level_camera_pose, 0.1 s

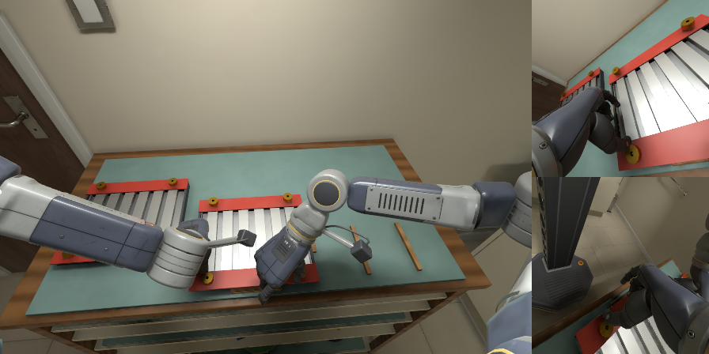R 31 542 207, 0 100 -1, -78 0 -63, 40, tips 25 11 123, 15 89 124, 6 43 75, -10 40 66, -21 39 59. L -137 545 281, -1 100 -1, 25 0 -97, 41, tips 11 -10 123, 15 -89 124, 7 -44 74, -10 -40 66, -21 -39 60. Base. Camera 1456, 0 72 69, 100 0 0
R508636302500600499422500437040t500500500i500500500m500500500r500500500l500500500 L466636320499600499525500403041t500500500i500500500m500500500r500500500l500500500 B500500500

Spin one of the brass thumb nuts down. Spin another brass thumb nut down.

R508636305500600500423500436045t492496500 L469636319499600499526499403044t506503500r499500500l500500499
